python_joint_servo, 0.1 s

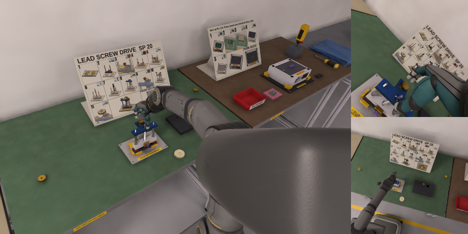R joints 32 15 23 99 5 30 -15, 556 -73 142, 2 2 -100, 100 -1 2, 59, tips 13 3 105, 20 74 106, 6 74 105. Torso joints 498. Base. Camera -46 283 788, 57 -49 -66, -59 -80 9
arm.servo_j([0.567, 0.261, 0.394, 1.720, 0.087, 0.531, -0.268])
arm.gripper.move(0.059)
arm.move_thumb(0.013, 0.003, 0.105)
arm.move_index(0.020, 0.074, 0.106)
arm.move_middle(0.006, 0.074, 0.105)
torso.move(0.498)
base.move(0.000, 0.000, 0.000)

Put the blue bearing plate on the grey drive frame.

arm.servo_j([0.572, 0.303, 0.332, 1.585, 0.041, 0.624, -0.204])
arm.gripper.move(0.069)
arm.move_thumb(0.013, -0.002, 0.105)
arm.move_index(0.020, 0.080, 0.106)
arm.move_middle(0.006, 0.080, 0.105)
